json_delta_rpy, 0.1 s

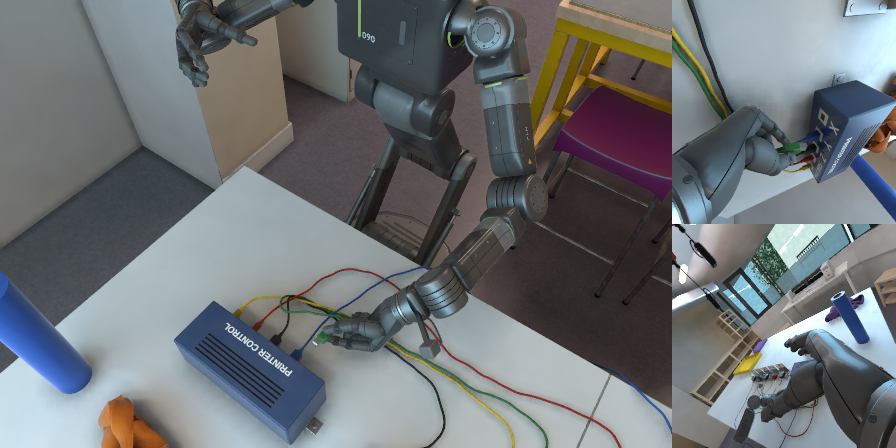R 440 -65 427, -4 98 -18, 99 6 9, 96, tips 15 -12 123, 21 106 124, 4 106 125, -13 107 122, -28 104 102. L 595 286 62, 62 -78 -5, -7 -11 99, 3, tips 16 -34 125, 16 -58 126, 7 -45 65, -10 -42 58, -22 -41 53. Base. Camera 914 599 953, -46 -42 -78, -64 76 -3

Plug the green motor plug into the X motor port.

{"left": {"position": {"x": 6.6, "y": 5.5, "z": -4.8}, "rotation": {"roll": -1.9, "pitch": 2.1, "yaw": 2.3}, "grip": 0.00}}
